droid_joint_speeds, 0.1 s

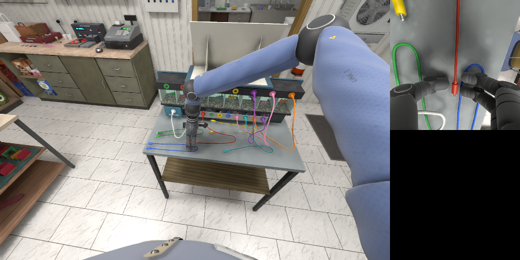R joints 100 7 -121 99 -57 9 -4, 678 102 6, -7 4 -100, -99 -8 6, 20, tips 0 -22 158, 15 21 160, -15 21 160. Torso joints 741. Base. Camera 137 7 707, 68 9 -73, 13 -99 0

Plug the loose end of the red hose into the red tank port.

[0.00, 0.00, 0.00, 0.00, 0.00, 0.00, 0.00, 0.90, 0.000, 0.039, 0.000, 0.000, -0.060, -0.006, 0.000, -0.053, -0.001, 0.000, 0.000, 0.000, 0.00]
